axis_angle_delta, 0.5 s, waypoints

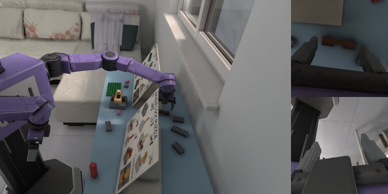R 265 -82 154, -25 -24 -94, 70 -71 0, 94. L 587 537 56, -6 17 -98, 94 35 0, 94. Base. Camera 853 -363 822, -32 73 -60, 90 44 7

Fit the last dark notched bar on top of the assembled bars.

right position: 0.0 0.0 0.0
left position: 0.0 0.0 -3.8; rotation: -0.99 -0.11 0.08 0.5
base: 0.0 0.0 0.0
